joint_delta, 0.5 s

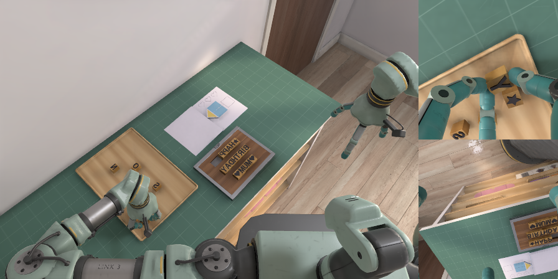R joints 111 40 -82 110 -115 131 116, 423 -179 307, 0 0 -100, 0 100 0, 142, tips 0 -82 147, 71 41 147, -71 41 147. L joints 75 96 -92 136 -129 91 152, 257 432 49, 0 0 -100, -75 66 0, 19, tips 0 34 146, 7 -5 147, -7 -5 147. Torso joints 380. Base. Camera -81 235 1046, 54 0 -84, 1 -100 1

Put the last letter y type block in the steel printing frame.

R500500499498500500498500 L550361528509471605384485t500491497i496507497m503505498 B500500500
